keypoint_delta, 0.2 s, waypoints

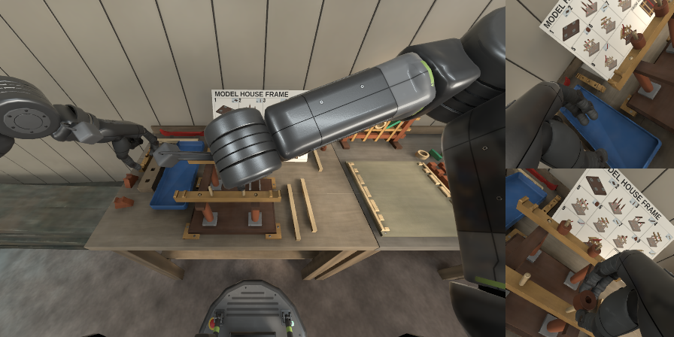R -26 323 244, 0 100 0, 0 0 100, 18, tips 15 31 124, 24 64 126, 7 63 125, -10 43 56, -22 41 51. L -291 327 321, 0 100 -1, -42 -1 -91, 38, tips 15 -20 125, 24 -73 125, 7 -74 125, -10 -41 66, -21 -39 60. Base. Head 0 45. Camera 1350, 0 75 66, 100 0 0

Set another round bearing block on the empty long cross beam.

R501501499500501516500501486t501509498i499494499m500499499r500499500l501500501 L500500500t500500500i500500500r500500500l500500500 B500500500 E500499
